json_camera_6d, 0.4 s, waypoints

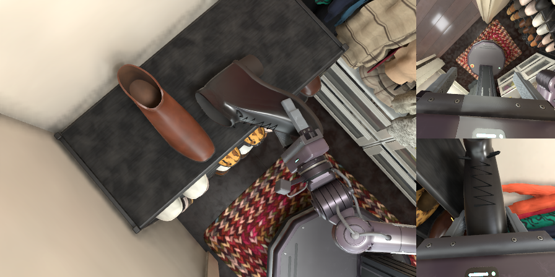R 157 -54 928, -44 -86 26, 20 -38 -90, 67. L 196 414 697, 1 12 99, 7 -99 12, 110. Camera 1912, -1 -12 -99
{"right": {"position": [0.157, -0.054, 0.928], "rotation": [-0.875, 0.349, -0.336, 0.196, -0.379, -0.904], "gripper": 0.067}, "left": {"position": [0.196, 0.414, 0.697], "rotation": [-0.998, -0.065, 0.016, 0.067, -0.991, 0.120], "gripper": 0.110}}

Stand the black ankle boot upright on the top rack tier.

{"right": {"position": [0.117, -0.089, 0.926], "rotation": [-0.696, 0.148, -0.703, 0.516, -0.578, -0.632], "gripper": 0.059}, "left": {"position": [0.196, 0.414, 0.697], "rotation": [-0.998, -0.065, 0.015, 0.067, -0.991, 0.119], "gripper": 0.110}}
